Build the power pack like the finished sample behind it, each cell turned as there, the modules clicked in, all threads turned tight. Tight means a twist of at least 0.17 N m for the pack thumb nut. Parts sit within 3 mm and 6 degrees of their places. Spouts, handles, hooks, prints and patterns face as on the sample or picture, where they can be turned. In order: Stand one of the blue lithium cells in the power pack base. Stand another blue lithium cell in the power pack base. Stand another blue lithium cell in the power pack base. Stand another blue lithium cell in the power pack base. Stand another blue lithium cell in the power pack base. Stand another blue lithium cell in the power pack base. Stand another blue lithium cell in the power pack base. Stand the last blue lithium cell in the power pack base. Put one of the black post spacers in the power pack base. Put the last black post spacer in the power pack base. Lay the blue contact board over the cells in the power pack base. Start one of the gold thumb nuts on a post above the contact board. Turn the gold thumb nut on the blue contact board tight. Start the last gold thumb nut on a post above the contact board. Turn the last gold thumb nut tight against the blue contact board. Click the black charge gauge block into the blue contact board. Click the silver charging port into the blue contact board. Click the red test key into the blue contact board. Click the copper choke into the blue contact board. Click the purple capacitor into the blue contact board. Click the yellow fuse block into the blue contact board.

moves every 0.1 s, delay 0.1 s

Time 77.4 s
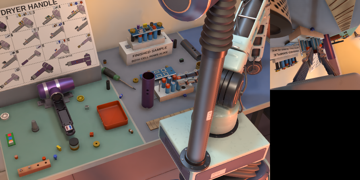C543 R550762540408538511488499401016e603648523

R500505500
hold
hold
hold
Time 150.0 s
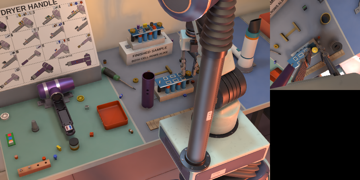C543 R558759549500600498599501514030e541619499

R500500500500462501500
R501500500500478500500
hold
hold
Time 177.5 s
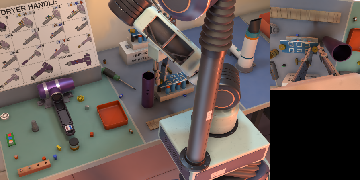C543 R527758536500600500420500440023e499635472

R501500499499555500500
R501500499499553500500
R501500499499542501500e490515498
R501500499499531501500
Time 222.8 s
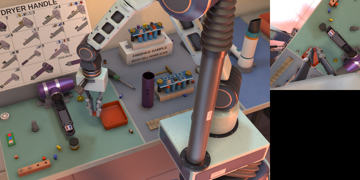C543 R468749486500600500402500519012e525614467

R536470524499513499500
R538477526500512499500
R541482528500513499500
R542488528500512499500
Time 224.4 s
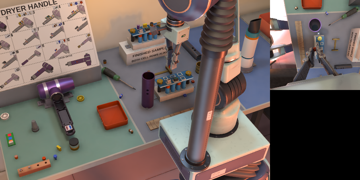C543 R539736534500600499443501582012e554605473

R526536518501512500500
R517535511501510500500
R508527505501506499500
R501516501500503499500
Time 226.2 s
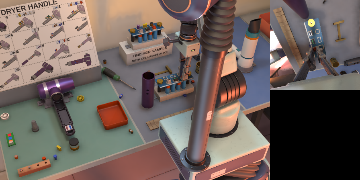C543 R551758543500600499460501592012e547615495

R500511499
R500515499
R500517499
R500518499e496509511
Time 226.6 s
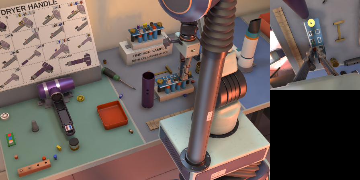C543 R551758543500600499460500592012e547615495

Re496509511
hold
hold
R500510499
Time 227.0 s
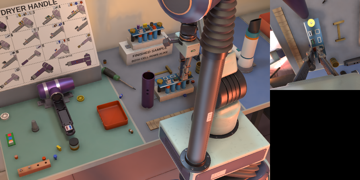C543 R551758543500600500460500592012e546615495

R500504499
R500501499
R500499499
hold
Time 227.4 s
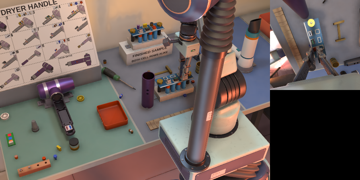C543 R551758543500600499460501592012e547615494

hold
R500499499500500501510
R500499499500500501507
hold
hold
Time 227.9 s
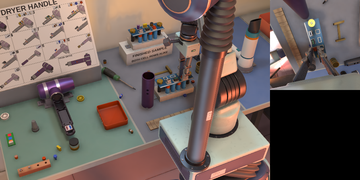C543 R551758543499600499460500592019e547614494

R498496502500501500500
R495488503500502500500
R483485509499505501500
R466490519499510503500
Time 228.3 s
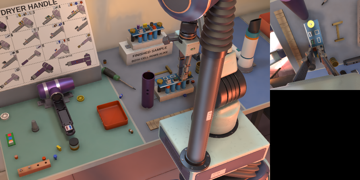C543 R550755543499600499461500592019e547614492

R455496527499514503500e477511510
R451499529499515504500e474514513
R451500528499514504500
R452500527499514504500
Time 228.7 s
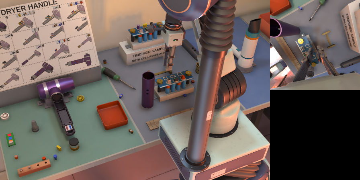C543 R533753553495600498479501598019e539617495

R452500528500515505500
R451500528501514505500
R452500527501514505500
R451501528501515505500
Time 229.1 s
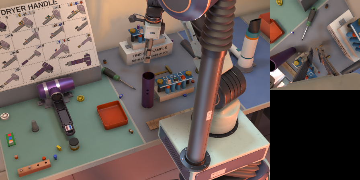C543 R512753565489599499501501600019e530625501

R452504529501515505500e477523510
R452506528501514504500
R452508527502514504500
R454512527502514504500
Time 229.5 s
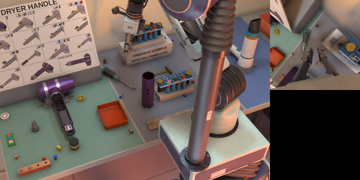C543 R490754577483599502523502597019e520635505

R458519526502514505500
R463528523503514505500
R473529517503512504500
R486526509502509503500
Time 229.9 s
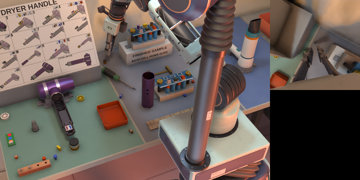C543 R471763588479597508543502590019e511649510

R497518504
R501510502501502501500
R501505501
hold
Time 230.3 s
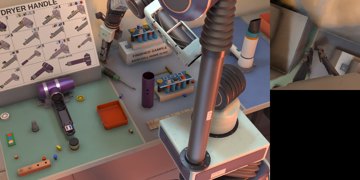C543 R467771590478597511550502586019e509655513

hold
hold
hold
hold
R500507500501500500507
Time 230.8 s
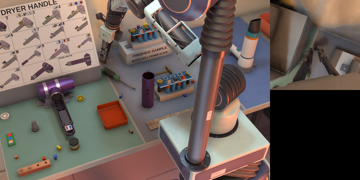C543 R468771590477597512551501586019e509655513

R500514499
R500515499501500500500
R500511500
R500506500
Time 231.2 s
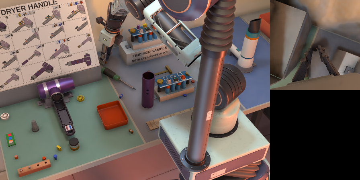C543 R468776590477597513551500586026e508657513

hold
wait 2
R500500500500500500474
hold
hold
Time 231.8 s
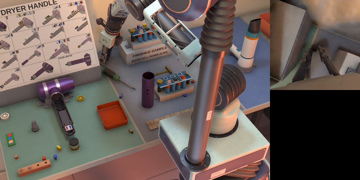C543 R468777590477597513551500586024e508658514

hold
hold
hold
hold
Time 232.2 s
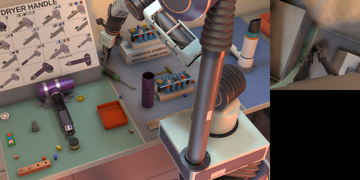C543 R468777590477597513551500586013e508658514

hold
R500494500e497498496
R500483500
R506470496
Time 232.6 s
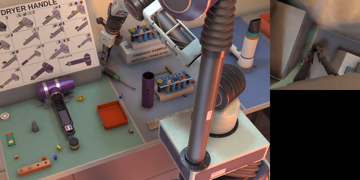C543 R468776590477596513551500586013e508658513

R516459492500501499500
R526457487499502500500
R535464482499502500500
R543474479499502500500
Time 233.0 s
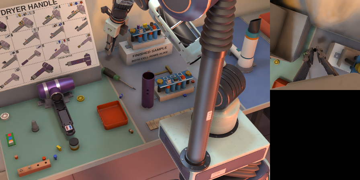C543 R476759586477596514552500585013e512644507

R547482476
R549488475499502499500e523471484
R549493475e522475485
R548497475499501499500e524478489
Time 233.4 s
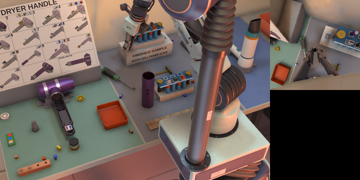C543 R496751576477596515554500584013e523628500

R549499475499502499500e525481491
R550501474e526483491
R549501475499502499500
R549502475
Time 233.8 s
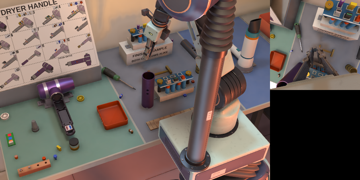C543 R518751564478596515556500583013e535619495

R549502475499501500500
R549503475499502500500
R548504475
R539507479499501499500
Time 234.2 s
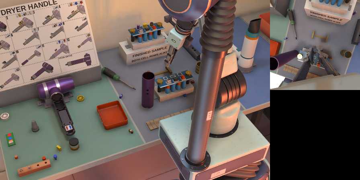C543 R539751554478596515558501581013e548613492

R526510487499501499500
R513510494
R505507498
R501504500
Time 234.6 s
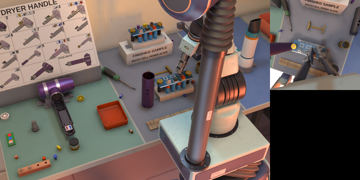C543 R549755549478597514559501581013e554612493

hold
hold
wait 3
R500502500
R500504500501500499500
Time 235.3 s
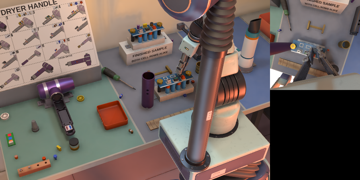C543 R549756549479597514559501581013e554613493

R500505500
R500504500
R500505500
R499506500e496504506
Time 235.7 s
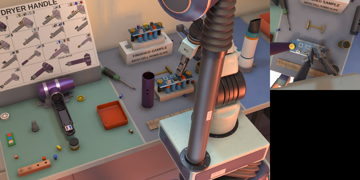C543 R549758549480597515559500581013e554613495

R499508500
R499511501
R499515501
R498517501
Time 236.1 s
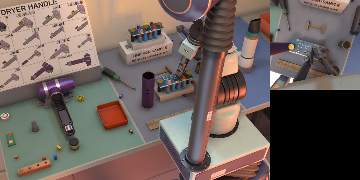C543 R549758549479596516559500581013e553614496

hold
hold
R499510500
R500503500
